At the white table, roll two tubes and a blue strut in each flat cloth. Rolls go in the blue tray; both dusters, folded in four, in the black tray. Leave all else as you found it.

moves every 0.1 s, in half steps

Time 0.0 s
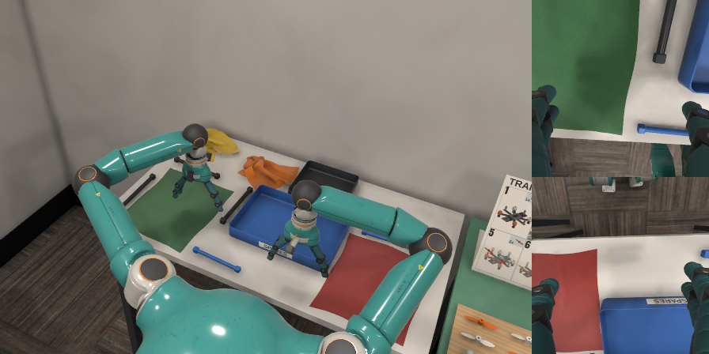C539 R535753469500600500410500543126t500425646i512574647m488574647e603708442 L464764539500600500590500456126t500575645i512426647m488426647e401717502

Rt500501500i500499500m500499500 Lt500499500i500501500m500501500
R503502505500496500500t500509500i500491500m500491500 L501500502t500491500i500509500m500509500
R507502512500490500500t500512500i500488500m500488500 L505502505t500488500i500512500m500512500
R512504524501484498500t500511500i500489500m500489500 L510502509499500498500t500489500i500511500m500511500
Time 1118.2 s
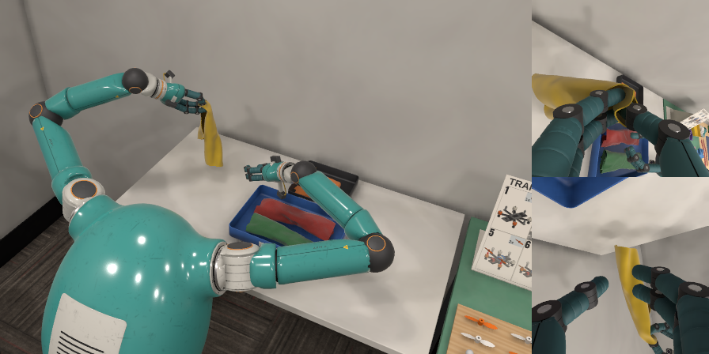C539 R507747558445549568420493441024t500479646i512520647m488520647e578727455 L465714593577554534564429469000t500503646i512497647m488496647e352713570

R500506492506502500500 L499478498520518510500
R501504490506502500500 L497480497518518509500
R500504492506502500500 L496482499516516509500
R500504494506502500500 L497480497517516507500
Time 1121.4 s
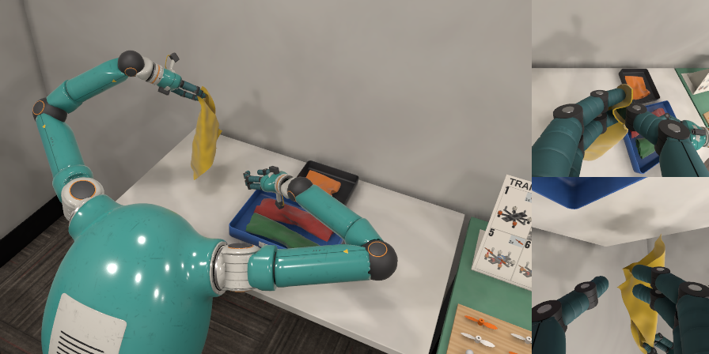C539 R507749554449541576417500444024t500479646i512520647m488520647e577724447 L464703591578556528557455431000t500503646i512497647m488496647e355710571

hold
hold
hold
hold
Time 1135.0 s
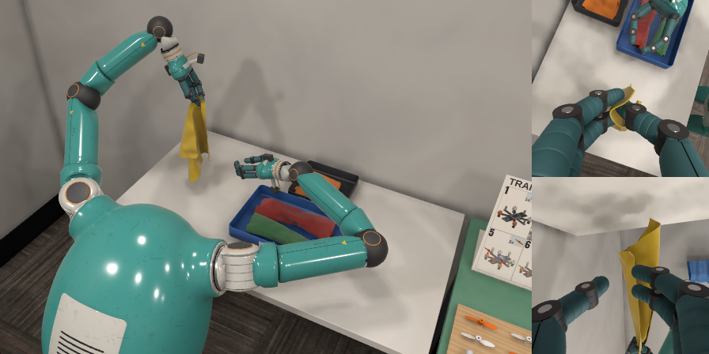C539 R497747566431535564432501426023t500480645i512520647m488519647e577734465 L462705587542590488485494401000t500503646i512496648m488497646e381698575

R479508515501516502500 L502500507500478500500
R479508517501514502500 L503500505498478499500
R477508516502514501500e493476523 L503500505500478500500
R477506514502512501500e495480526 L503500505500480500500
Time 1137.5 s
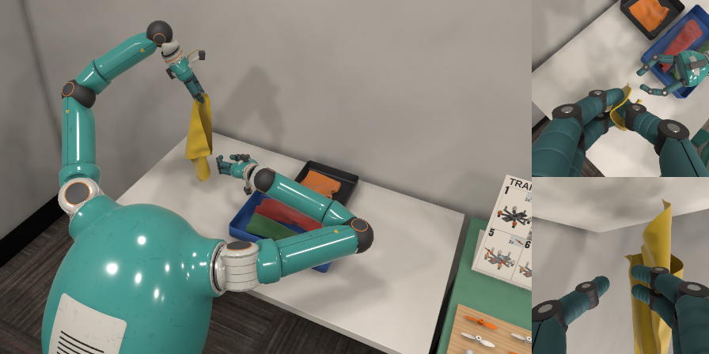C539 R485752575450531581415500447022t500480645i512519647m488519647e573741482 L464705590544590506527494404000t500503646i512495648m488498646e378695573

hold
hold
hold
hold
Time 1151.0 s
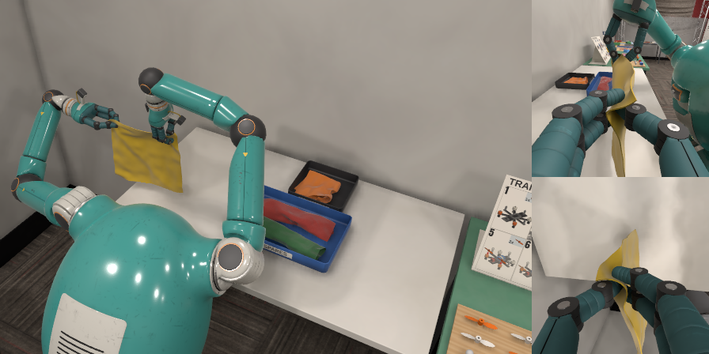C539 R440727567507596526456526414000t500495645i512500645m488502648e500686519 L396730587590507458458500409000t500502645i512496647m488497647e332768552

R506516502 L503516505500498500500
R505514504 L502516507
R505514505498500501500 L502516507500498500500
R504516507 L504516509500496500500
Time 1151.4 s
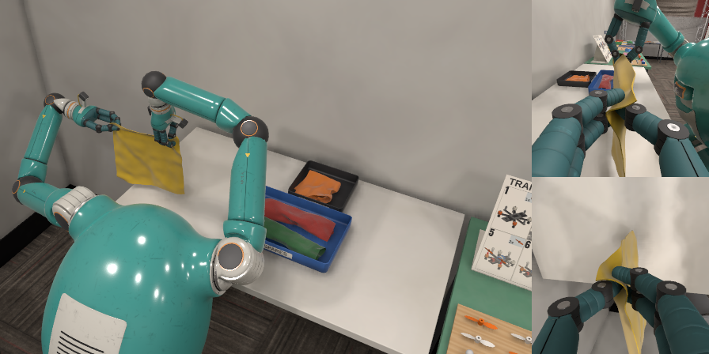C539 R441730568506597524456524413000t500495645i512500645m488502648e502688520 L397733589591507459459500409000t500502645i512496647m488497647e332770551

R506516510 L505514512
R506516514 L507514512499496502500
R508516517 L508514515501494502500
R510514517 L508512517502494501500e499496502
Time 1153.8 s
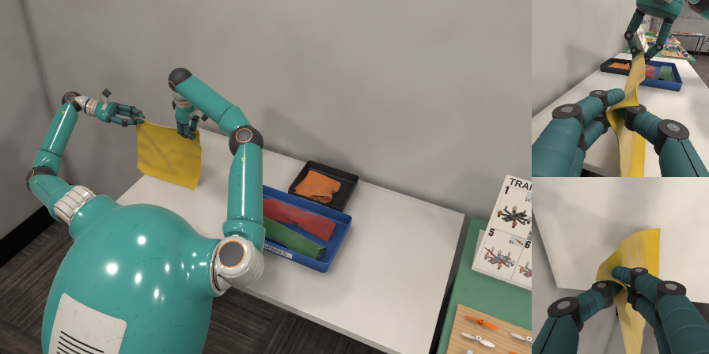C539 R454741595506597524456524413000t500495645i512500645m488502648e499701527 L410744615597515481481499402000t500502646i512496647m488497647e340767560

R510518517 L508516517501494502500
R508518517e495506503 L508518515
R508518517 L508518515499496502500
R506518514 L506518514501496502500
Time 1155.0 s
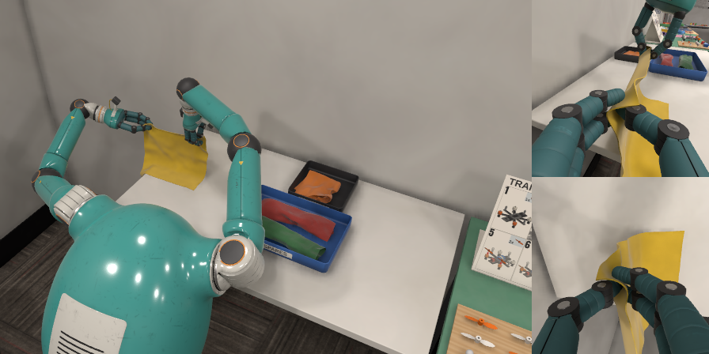C539 R458753603506597524456524413000t500495645i512500645m488502648e498708530 L414757624597520488488500401000t500502646i512496647m488497647e343770561

R502518507 L502518507
R503518505 L502516507500498500500
R503518505 L503516505500498500500
R503516505 L503518503
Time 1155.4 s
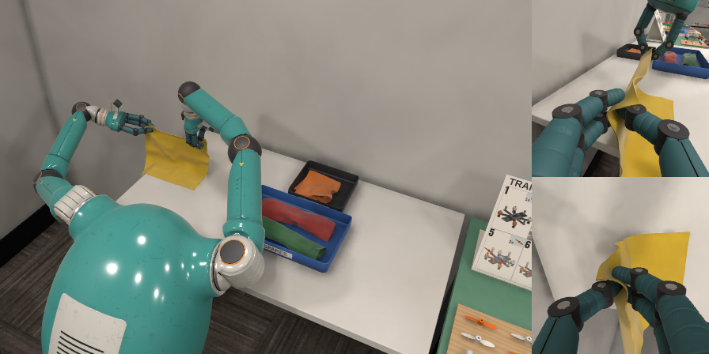C539 R459757605506597524456524413000t500495645i512500645m488502648e498710530 L414760625597520490489500401000t500502646i512496647m488497647e344771561

R501516504 L501516502499498502500
R501516502 L501516504
R501516502 L501514504502498501500
R501512502 L501514502502498501500
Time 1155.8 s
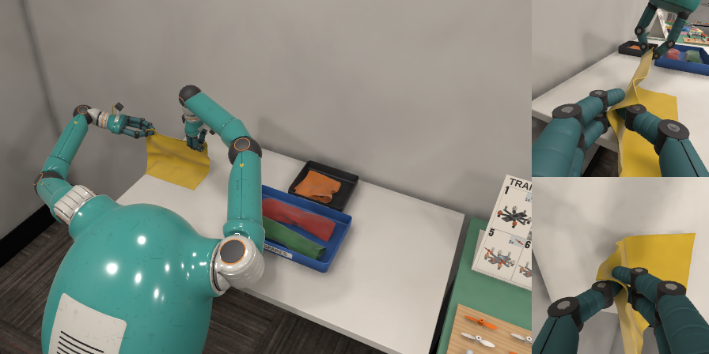C539 R459761605506597524456524413000t500495645i512500645m488502648e499712531 L415764626597521491490500400000t500502646i512496647m488497647e344772561

R501512502 L499512502
hold
hold
hold
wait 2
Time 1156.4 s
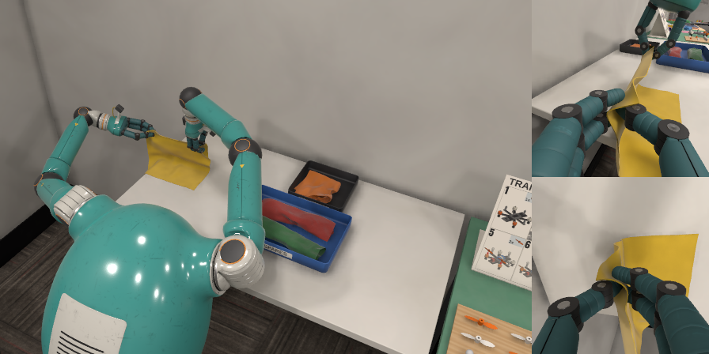C539 R459762606506597524456524413000t500495645i512500645m488502648e499713531 L415765626597521491491500400000t500502646i512496647m488497647e344773561

R503502503501500498500 L503502505500498500500
R504502507 L504504507
R505504512502500499500 L505504512
R508504515 L506504514500498500500
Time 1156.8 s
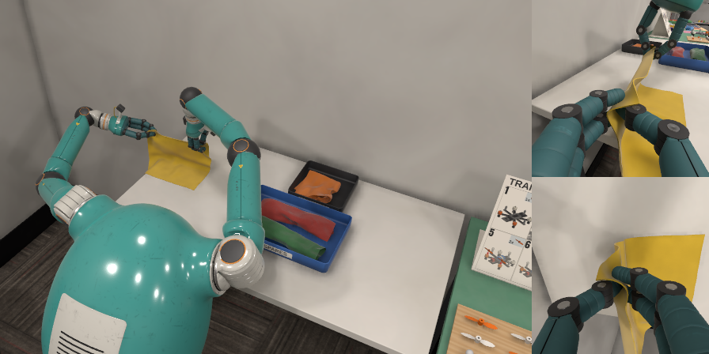C539 R460763608506597525457525414000t500495645i512500645m488502648e498714531 L416766628597521492492500400000t500502646i512496647m488497647e346773561

R510504515502502499500 L508506515
R507504512502500499500 L507506512500498500500
R505504512503500497500 L505506512
R506504510 L504504509500498500500
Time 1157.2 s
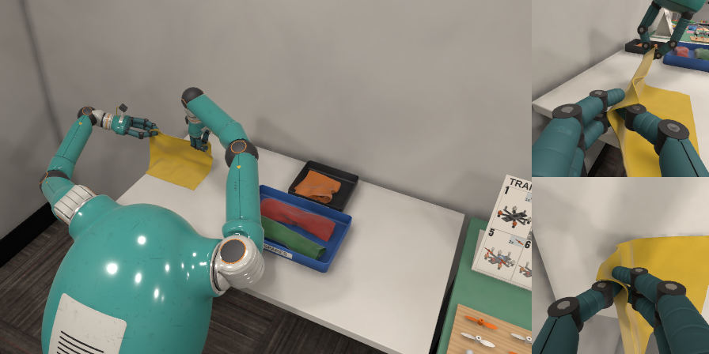C539 R462764610508596527457527414000t500495645i512500645m488502648e496715532 L417767631598521493493500400000t500502646i512496647m488497647e348773563

L502502507
R501500502
hold
hold
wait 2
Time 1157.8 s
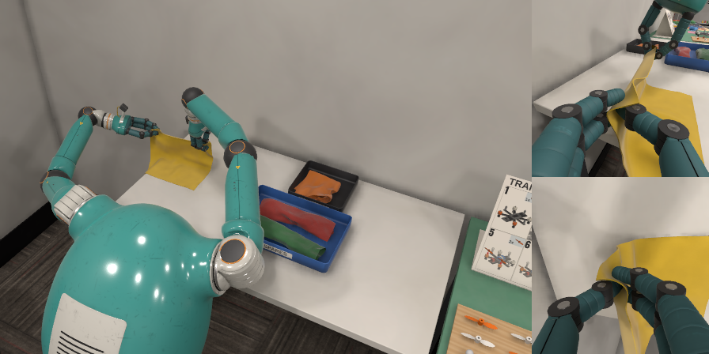C539 R462764611508596527457528414000t500495645i512500645m488502648e496715532 L417767631598521494493500400000t500502646i512496647m488497647e348773563

R499500496502500499500 L497500495
R496500491504500499500e517486499 L496502491502500501500
R495500488507500498500 L495502488504502501500
R493502488507500498500 L495502488504502501500
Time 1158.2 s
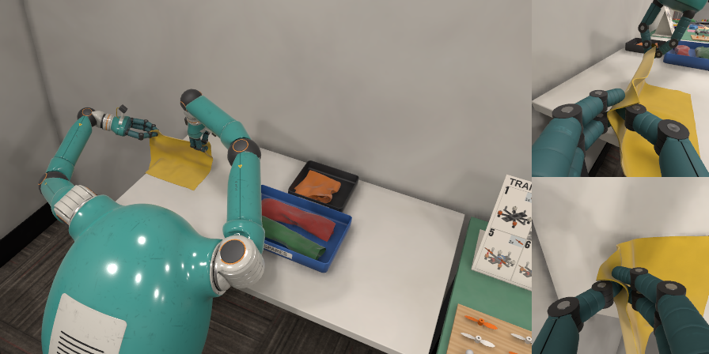C539 R461764610509595530457531415000t500495645i512500645m488502648e499713531 L417768630597521493493501400000t500502646i512496647m488497647e347773562

R493504488507502498500 L493502488504502501500
R494504486507502496500 L493504488504500501500
R492504485507500496500 L494504486504500501500
R492506483507500496500 L492506485504502501500
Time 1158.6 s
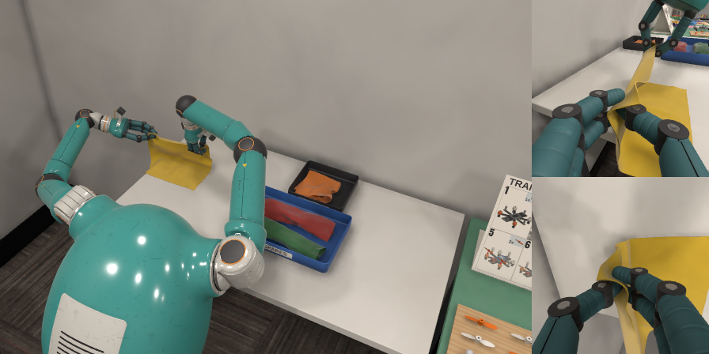C539 R460765607512593535457536417000t500495645i512500645m488502648e503711530 L415768627597522493492504400000t500502646i512496647m488497647e345774560

R492506483507500496500 L492506485506502502500
R492506483507500498500 L492506483
R490508483507500498500 L492506483504500501500
R493510481507500496500 L492508483506500502500
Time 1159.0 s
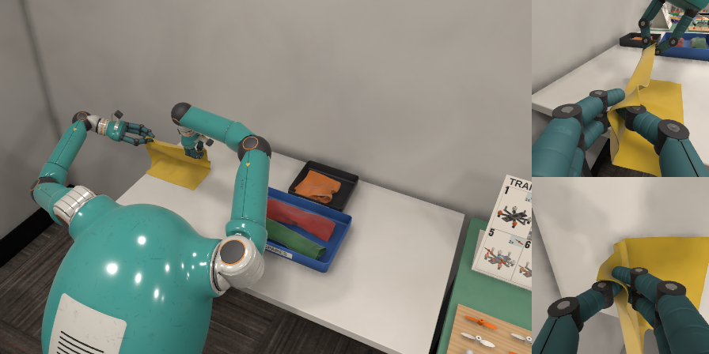C539 R458766603514591540458542420000t500495645i512500645m488502648e505710530 L414770623597523493492507401000t500502646i512496647m488497647e342776557

R491510481507500496500 L492510483505500504500
R491510481507500498500e501488498 L492512483505500504500
R493512481505502497500 L492512483506500502500
R493512481507502496500 L492512483506500502500
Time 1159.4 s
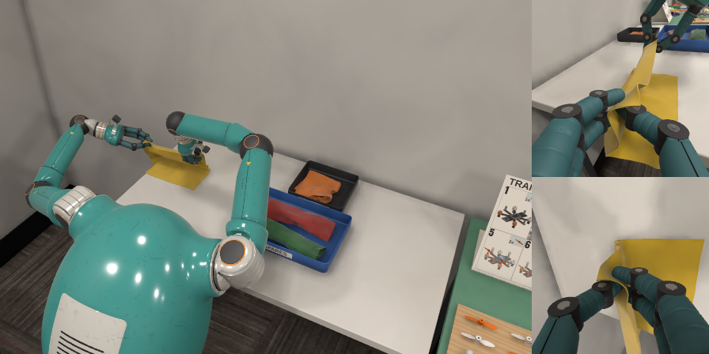C539 R457769599516588545459547422000t500495645i512500645m488502648e506708529 L412772620597525495491511401000t500502646i512496647m488497647e339777553

R492514483507500496500 L492512485
R494514484507500496500 L492512485503500503500
R494516484507500496500 L494514486505500504500
R494516486507500496500 L494516486506500502500
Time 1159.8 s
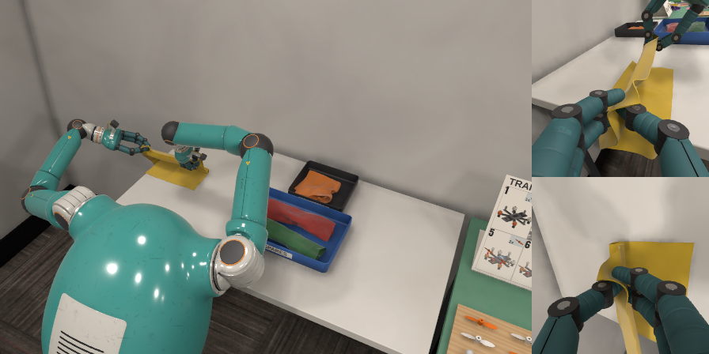C539 R455772596519585550460553425000t500496645i512500645m488502648e506707529 L410775616596527496492514401000t500502646i512496647m488497647e336779549

R494516486507500496500 L493516488506502502500
R493516488507502496500 L493516488505502504500
R493516488507502496500 L494516490505500504500
R495518488505500497500 L494518490504500501500
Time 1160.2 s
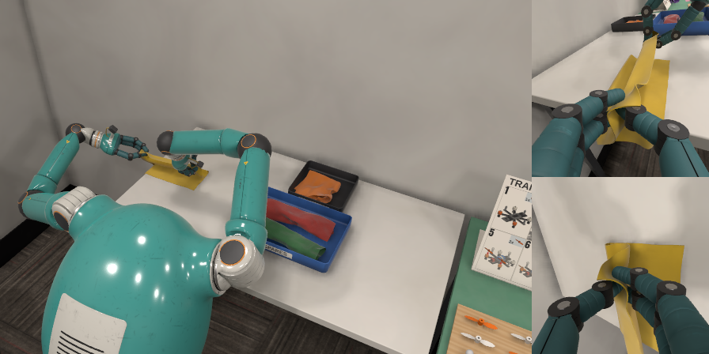C539 R454775593522581554461558429000t500496645i512500645m488502648e505707529 L409778614596529496491518402000t500502646i512496647m488497647e335780546

R496518491505500497500 L496516491504502501500
R496516491505500497500 L496514493504502501500
R496514491505500497500 L495514495504500501500
R496514493 L495514495504500501500
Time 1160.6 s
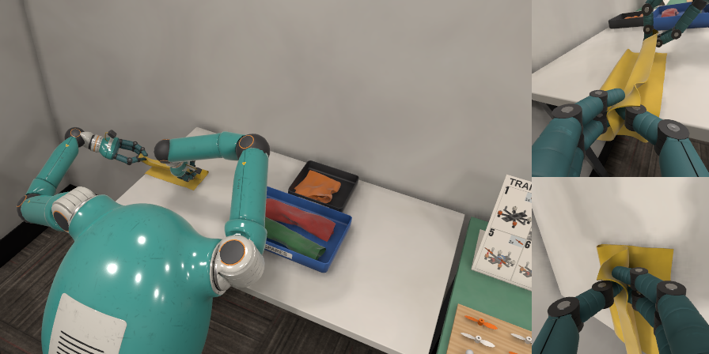C539 R453778591523579557463562431000t500496645i512500645m488503648e504708529 L408781612595530496490520403000t500502645i512496647m488497647e334782544

R498516493502500499500 L497514495
R497514495504500499500 L497514495502502501500
R497512495 L499512496
R497510495502500499500e489500501 L499510498503500503500
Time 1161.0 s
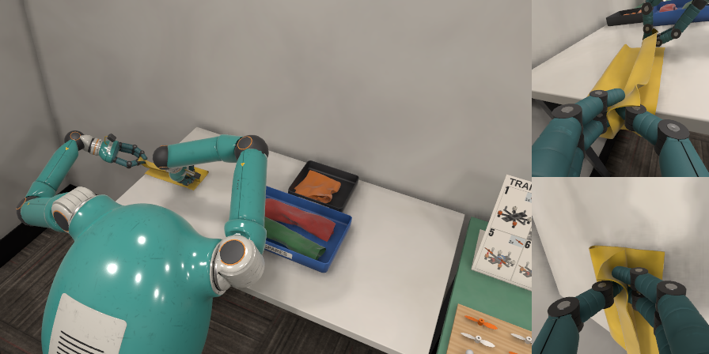C539 R452781590524577559463563432000t500496645i512500645m488503648e503710530 L408784611595530496489522403000t500502645i512496647m488497647e334783543

Re490494499 L498506499
R500500500 L498502499
hold
hold
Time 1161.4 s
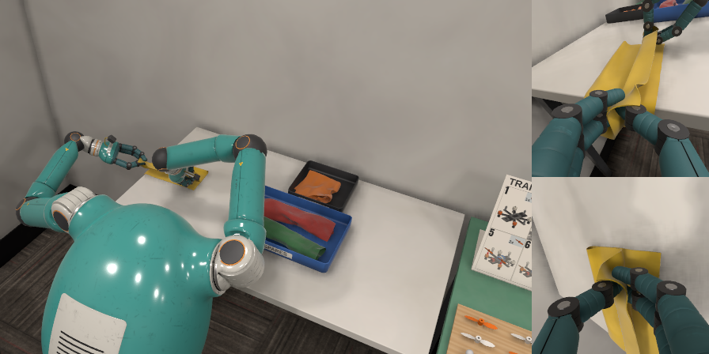C539 R452782590524577560463564433000t500496645i512500645m488503648e502709530 L407785611595531497489523403000t500502645i512496647m488497647e334783542

hold
hold
R500500500501502498500 L500500500498500499500
R500502500503502497500 L502498499
R499502498505502497500 L501498496496500499500
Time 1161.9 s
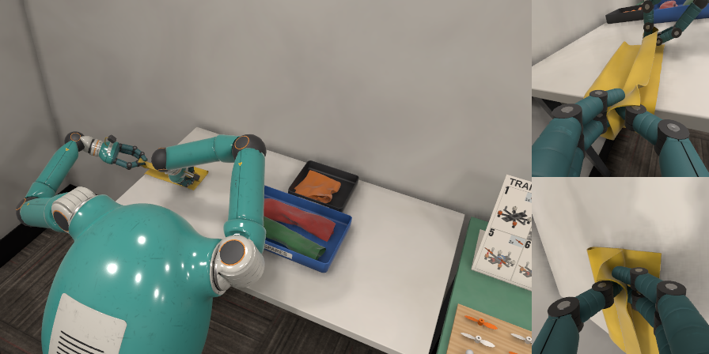C539 R452782590525576560463565434000t500496645i512500645m488502648e501709530 L408785611595531496489522403000t500502645i512496647m488497647e334783542

R499502498505500497500t500524485m500478487 L500500494496498499500t500475483i500522488
R500498500505500497500t500518490i500489494m500485491 L499502489496498501500t500482489i500516492m500514492
R501494504t500506497i500499499m500495496 L498502485t500494496i500506497m500505497
R502492507502500499500t500492500i500512501m500509498 L496502484498500499500t500510499i500492499m500492499
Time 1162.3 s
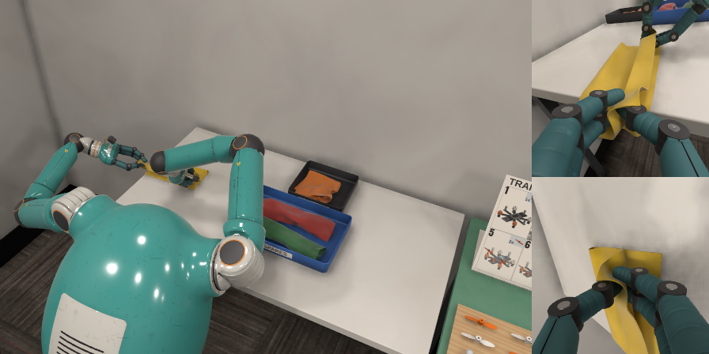C539 R452782590527573562464568436000t500496645i512501645m488503648e500709530 L408785608595531496490519402000t500503645i512496647m488496647e333784541

R503494505t500496501i500507502m500504499 L498502487496498499500t500505500i500497499m500498499
R503494505t500486501i500515501m500512499 L498502491496498501500t500513500i500489499m500489499
R503496505t500493500i500507500m500506500 L498502491496500501500t500506500i500494500m500495500
R501496502t500492500i500508500m500508500 L496500491t500508500i500491500m500491500
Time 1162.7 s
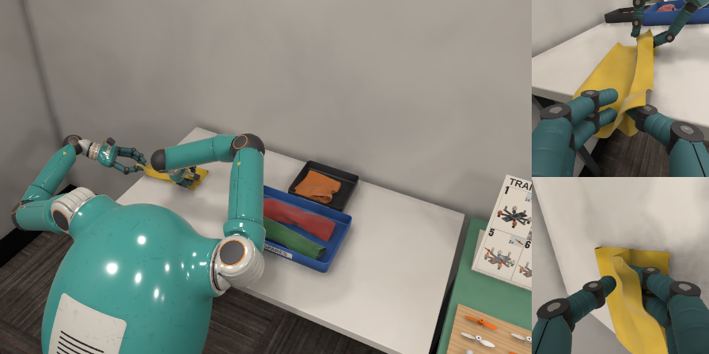C539 R453781591527573563465568436011t500485645i512513646m488513646e501708530 L407786606595531496491516402009t500514645i512488646m488488646e332784538

L497500489496498499500i500495501m500495501
R497498495 L495500488494498500500
R494500490 L493500490494498500500
R493498488 L493498490494498500500
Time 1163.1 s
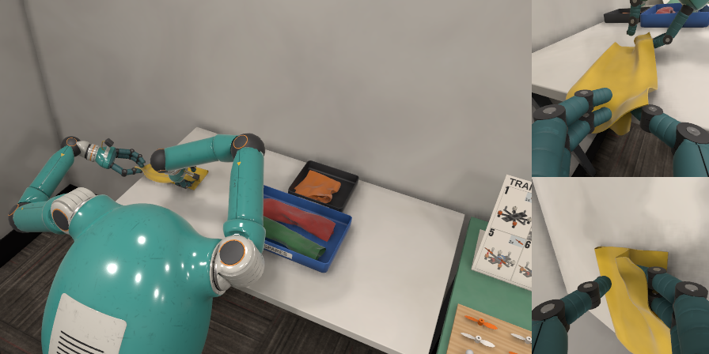C539 R453780590527573563465568436018t500482646i512517647m488517646e501708529 L406785604595531497492513401017t500518645i512483647m488483647e330784536

R492498485 L491498487494498500500
R491498481 L489494487494498500500
R491498481 L489494488492498500500
R491496481 L485494494492498500500
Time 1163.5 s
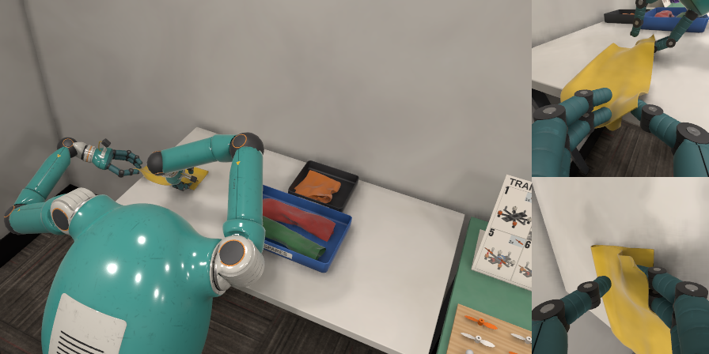C539 R451780587527573563465568436018t500482646i512517647m488517647e500707529 L404785601595531497494508400017t500518645i512483647m488483647e328783533

R489494480 L482492499494498500500
R489490480 L481492501494498500500
R491488481 L480490505494498500500
R492484483 L479490509492498500500
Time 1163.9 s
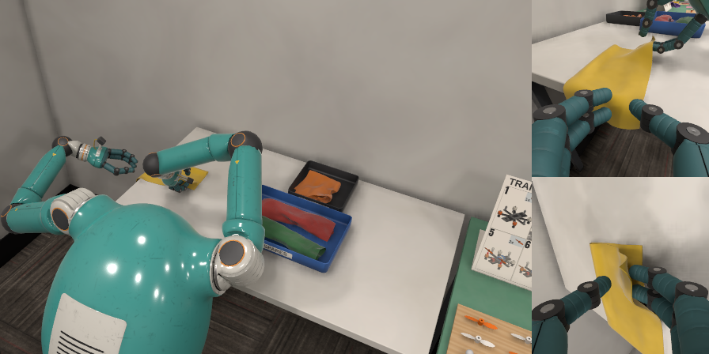C539 R449778582527573563465568436018t500482646i512517647m488517646e499705529 L400783601595531497496503400017t500518645i512483647m488483647e327781533

R493482488 L479492509492498500500
R496484491 L483492508494498500500
R498488493 L488494507494498500500
R499492498
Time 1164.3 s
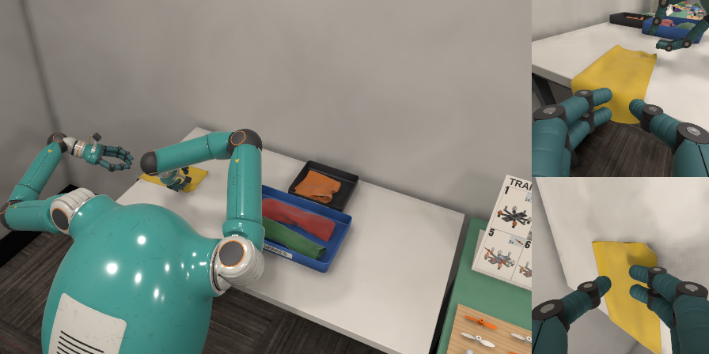C539 R448775580527573563465568436018t500482646i512517647m488517646e499703528 L396781603595531496497497400017t500518645i512483647m488483647e326779534

R498496499 L498500501
hold
hold
hold
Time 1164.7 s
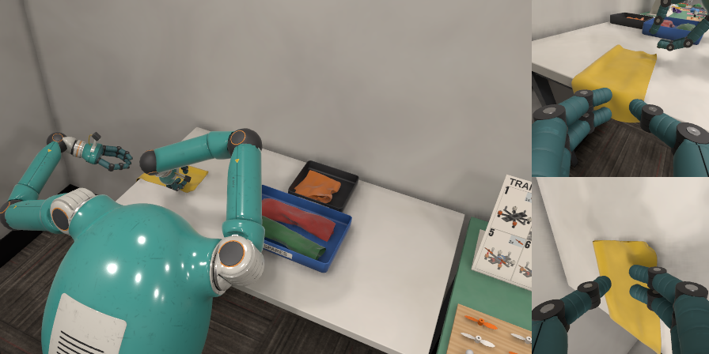C539 R447774580527573563465568436018t500482646i512517647m488517646e498703528 L396781603595531496497497400017t500518645i512483647m488483647e326779534

R502498499500506506500t500498500i500502500m500502500 L498500501485496500500t500503500i500497500m500497500
R503494497503510511500 L493500502471492498500
R504492495502512513500 L491500502467492499500m500497500
R504492495502512515500 L493500502467492499500
